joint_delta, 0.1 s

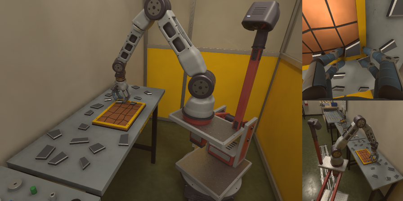R joints 63 31 117 -23 27 23, 494 -475 37, -11 -17 -98, 41 -90 11, 48, tips 18 -30 146, 18 33 147, -18 29 146, -18 -29 146. Torso joints 361. Base. Camera 1051 476 546, -59 -68 -43, -76 65 2

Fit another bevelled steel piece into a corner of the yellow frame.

R500499502494499505501t500498501i500499500m500502500r500497500 B500500500
